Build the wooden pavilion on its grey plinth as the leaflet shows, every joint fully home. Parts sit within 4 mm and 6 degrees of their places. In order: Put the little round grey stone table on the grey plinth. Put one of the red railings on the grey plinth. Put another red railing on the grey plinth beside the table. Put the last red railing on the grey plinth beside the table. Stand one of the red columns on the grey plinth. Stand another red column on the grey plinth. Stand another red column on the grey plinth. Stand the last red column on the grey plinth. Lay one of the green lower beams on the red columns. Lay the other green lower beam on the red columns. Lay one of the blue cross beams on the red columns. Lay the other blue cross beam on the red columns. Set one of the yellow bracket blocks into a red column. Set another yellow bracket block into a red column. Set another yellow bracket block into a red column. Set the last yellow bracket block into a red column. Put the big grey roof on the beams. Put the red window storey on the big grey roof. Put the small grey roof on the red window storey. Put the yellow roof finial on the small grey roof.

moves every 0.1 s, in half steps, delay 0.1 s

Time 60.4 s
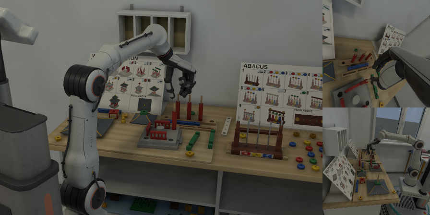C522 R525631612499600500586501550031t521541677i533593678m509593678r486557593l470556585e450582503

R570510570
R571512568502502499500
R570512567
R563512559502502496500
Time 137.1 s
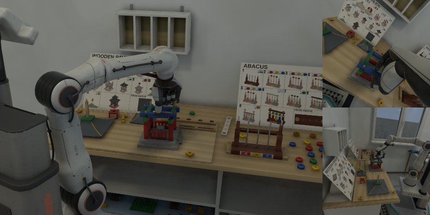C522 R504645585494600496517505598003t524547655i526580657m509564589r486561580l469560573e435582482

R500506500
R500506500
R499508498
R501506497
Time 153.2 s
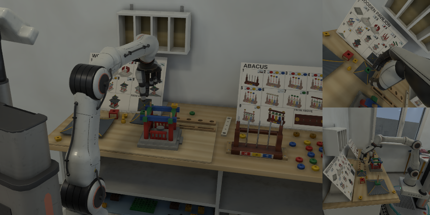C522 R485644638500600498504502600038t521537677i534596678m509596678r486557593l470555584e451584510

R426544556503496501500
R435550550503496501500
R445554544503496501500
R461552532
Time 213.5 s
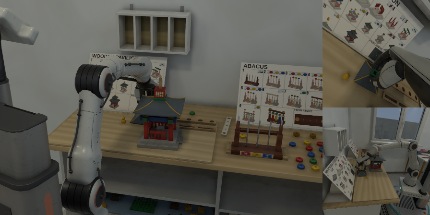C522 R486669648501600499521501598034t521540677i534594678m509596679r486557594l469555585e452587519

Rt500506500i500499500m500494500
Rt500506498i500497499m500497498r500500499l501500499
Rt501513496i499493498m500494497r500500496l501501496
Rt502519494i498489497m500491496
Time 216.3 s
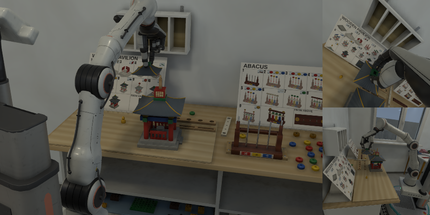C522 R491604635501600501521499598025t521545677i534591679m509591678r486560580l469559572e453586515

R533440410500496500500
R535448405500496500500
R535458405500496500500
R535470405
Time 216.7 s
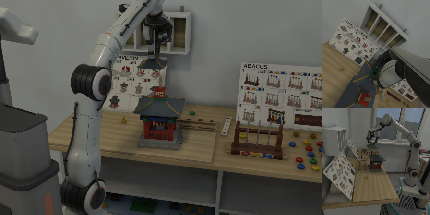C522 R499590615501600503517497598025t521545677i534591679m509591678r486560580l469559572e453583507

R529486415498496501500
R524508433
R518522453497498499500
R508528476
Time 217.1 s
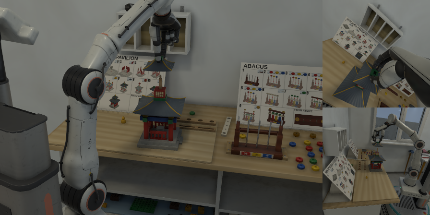C522 R504589599500600504515496599025t521545677i534591679m509591678r486560580l469559572e449582498

R504524491
R501514497
hold
hold
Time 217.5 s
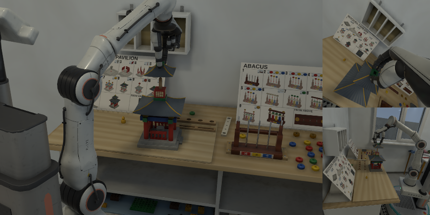C522 R505593597501600503515497599025t521545677i534591679m509591678r486560580l469559572e447581494

R502504499501500502500
R502508499503500505500
R502510499
R501512497
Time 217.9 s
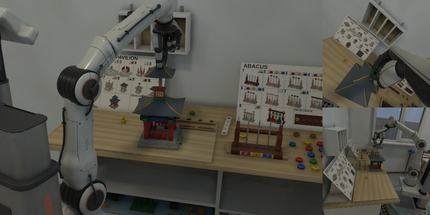C522 R505594597499600504515496599025t521545677i534591679m509591678r486560580l469559572e446581494

R499514498
R499514498
R499510498
R501506497
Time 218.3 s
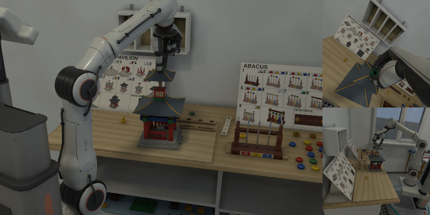C522 R505598597498600504515496599025t521545677i534591679m509591678r486560580l469559572e445581493

R501506497
R500506500
R500504500
R499506498
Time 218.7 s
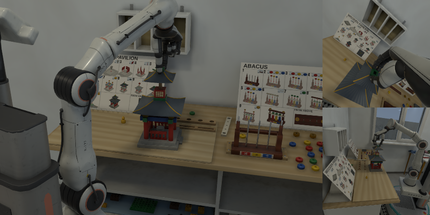C522 R505599597499600504515496599025t521545677i534591679m509591678r486560580l469559572e445581492

Rt502518495r499501500
hold
hold
R501504497
R501512497
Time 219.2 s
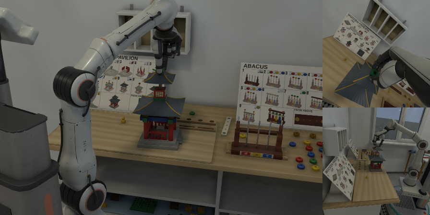C522 R505600597499600504515496599025t522545677i534590679m509591678r485561580l469559572e444581491

R499522498
R499528498
R499528498
R502526499
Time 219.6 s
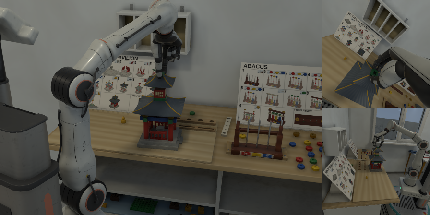C522 R505604597498600504515496599025t522545677i534591679m509591678r485561580l469559572e443581490

R500518500
R501512497t502514496i499491497m500492497
R499504498t501505499i500497499m500497499
R499502498t500499500i500501500m500501500
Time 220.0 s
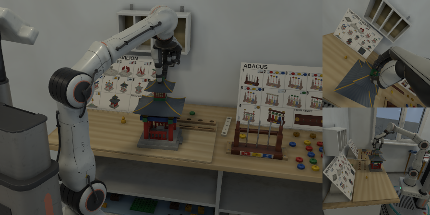C522 R505609597498600504515496599025t522545677i534590679m509591678r485561580l469559572e442581489

Rt500499500i500501500m500502500
R501500497t500498500i500502500m500502500
Rt500498500i500502500m500503500
Rt500494500i500505500m500505500r500499502l500499502
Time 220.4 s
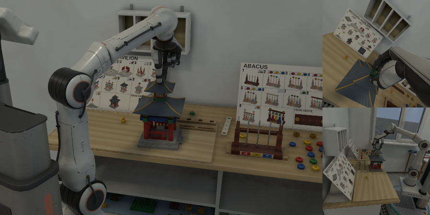C522 R505609597499600504515496599030t522542677i534593679m509593678r485561580l469559572e442581489

Rt500492500i499507500m500506500r500498506
Ri500505500m500504500r500498505l501497507
Rr500498510l501499504
Rt500499500i500499500l502497505
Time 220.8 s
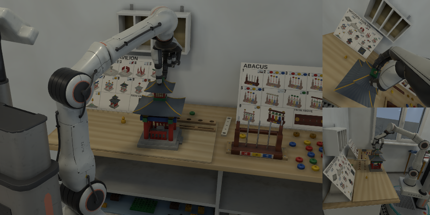C522 R505609597499600504515496599044t521535677i534599679m509599678r485558585l469557577e442581489

R500492500r500499507l501498504
R497478502l501498504
R492464505
R482458516l501500502
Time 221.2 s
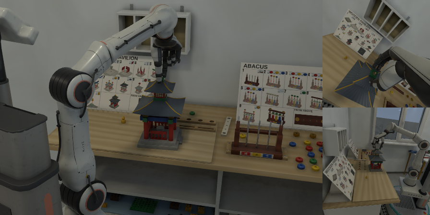C522 R505606597499600504515496599044t521534677i534598679m509599678r486557593l470554582e442581489

R467466530502500499500t500505500i500494500m500495500l500501502
R452488547502502499500t500506500i500493500m500494500
R441512556502502499500i500493500m500494500
R433534563503502498500t500505500i500495500m500494500
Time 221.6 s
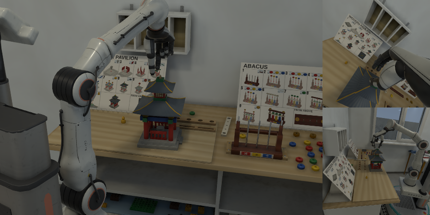C522 R497602605499600504516496599034t521539677i534593679m509594678r486557593l469555584e444581491

R431546567t500505500
R433554566504502500500t500504499i500496499m500498499
R437560561504504500500t500501500i500499500m500498500
R439566557506502498500t500501500m500499500
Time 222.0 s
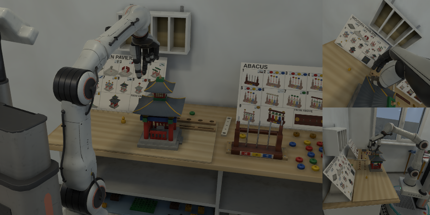C522 R484610618501600505517495598025t522543677i534589678m509590678r486557593l469555584e444581492

R443572555506502498500i500501500m500499500
R447580550
R451586545504502500500
R459592540
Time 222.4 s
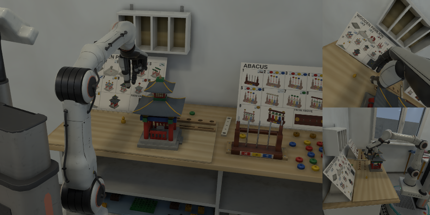C522 R470628631502600507519493598023t522544677i534588678m509589678r486557593l469555584e444581494

R468594532
R474600523
R482596516504502500500
R489586509
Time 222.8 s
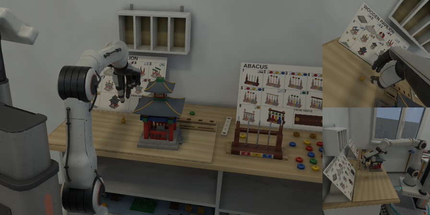C522 R464646638502600508519492598023t522544677i534588678m509589678r486557593l469555584e444581498

R495566503
R500548500
R501532497
R501514497
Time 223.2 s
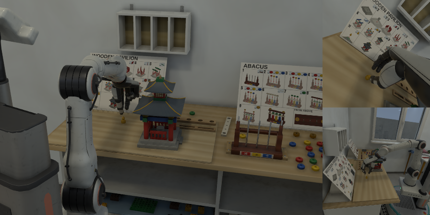C522 R462662640503600509520491598023t522544677i534588678m509589678r486557593l469555584e444582501

hold
hold
R501506497
R500514500
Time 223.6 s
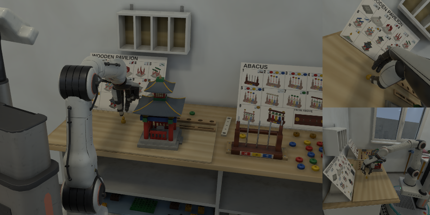C522 R462663640503600509520490597023t522544677i534588678m509589678r486557593l469555584e444582501

R500526500
R502534499
R501534497
R501528497t500503500i500497500m500497500
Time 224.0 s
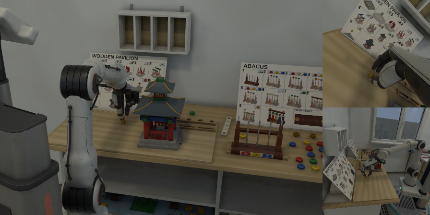C522 R462669640503600509520491598023t522544677i534588678m509589678r486557593l469555584e444582502

R501518497t500505500i500495500m500495500
R502508499i500495500m500495500
Rt500505500i500494500m500495500
Rt499505500i500494500m500495500
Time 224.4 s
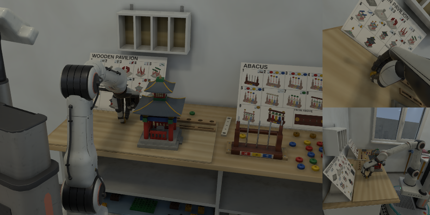C522 R462673640503600509520490597014t522549677i534584678m509584678r486557593l469555584e445582503

Ri500494500m500495500
Rt500502500i500494500m500495500
Rt500502499i500498499m500498499
Rt501507498i499498499m500497498r500500498l501500499
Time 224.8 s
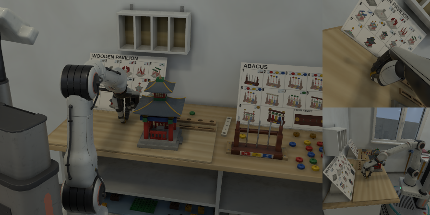C522 R462673640503600509520490597007t521551677i534578679m509581679r486557593l469555584e445582503

Rt501510497i499498498m500497497r500500496l501501496
Rr500500496
Ri499496499m499495498r500500496l501501496
Rm499494498r500500496l501501497
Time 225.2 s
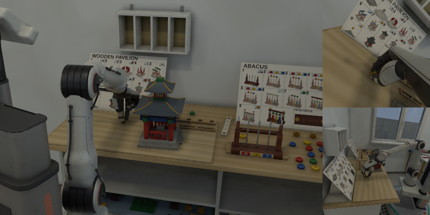C522 R462673640503600509520490597006t521553676i534578678m509582678r486557590l470556581e445582503

R501496497t501507498r500501496l501501497
R501482497r500501496l500501497
R501462497
R502440496r500501496l500501497
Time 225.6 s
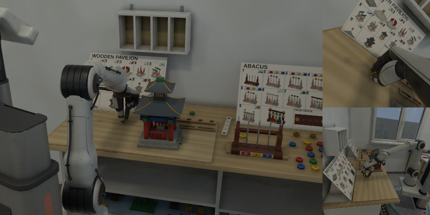C522 R462671640503600509520490597005t521553676i534578678m509581679r486558585l470558577e445582503

R504426495
R508412490r500501496l500501497
R513404487
R519398481r500502498l500501498
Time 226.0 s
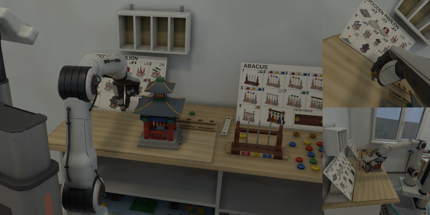C522 R463654638503599510520490597005t521553676i534578678m509581679r486559581l469559573e444582499

R523402476
R529402470499498498500
R533410465r499502499
R538416459
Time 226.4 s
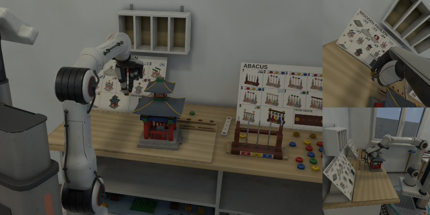C522 R468636634503599510520490598005t521553676i534578678m509581679r486560580l469559572e444581494

R544418453
R551424449497498499500
R554428447
R556436443499498498500
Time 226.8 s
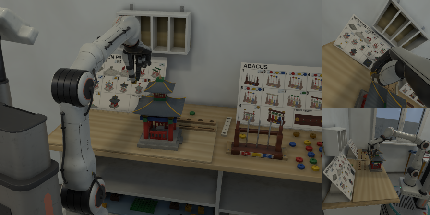C522 R478617623504599510518490598005t521553676i534578678m509581679r486561579l469560572e443581490

R559442439
R560444438496498498500
R561448440
R563452439
